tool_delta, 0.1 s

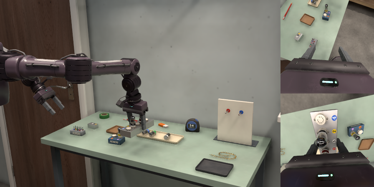R -36 528 1401, 8 99 11, -81 0 59, 59. L -439 484 1560, 62 77 -17, -26 0 -97, 80. Camera 1489, -1 26 97, 100 5 0

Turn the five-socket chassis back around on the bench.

R496480503502500515490 L500500500500500500500
